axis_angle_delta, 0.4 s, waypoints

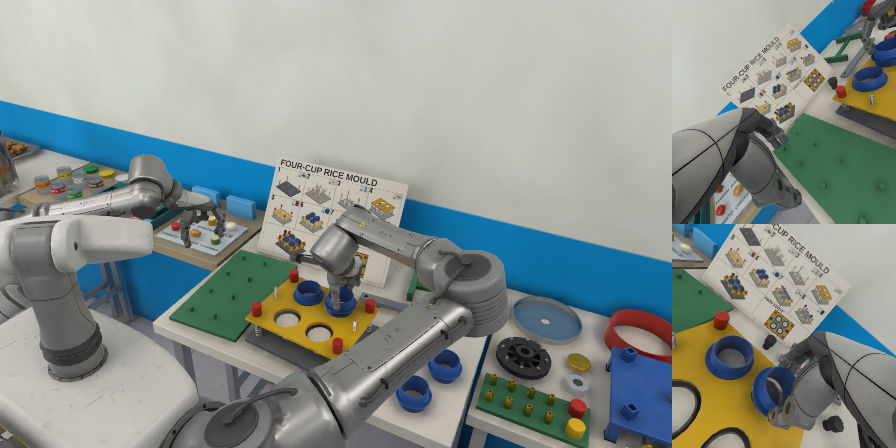R 649 -46 122, 0 1 -100, 99 17 0, 56, tips 13 14 134, 26 87 135, 7 87 135, -11 46 60. L 594 332 187, 0 -1 -100, -96 26 0, 71, tips 12 -7 134, 26 -94 136, 7 -94 135, -10 -44 71. Base. Camera -171 -496 893, 74 42 -52, 51 -86 3

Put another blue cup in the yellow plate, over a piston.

right position: 0.0 0.1 -0.3; gripper: 4.2; thumb: 0.1 1.8 -0.2; index: -0.1 -0.9 -0.1; middle: 0.0 -1.0 -0.2; ring: 0.0 0.0 0.0
left position: 0.0 0.0 0.0; thumb: 0.0 0.0 0.0; index: 0.0 0.0 0.0; middle: 0.0 0.0 0.0; ring: 0.0 0.0 0.0
base: 0.0 0.0 0.0
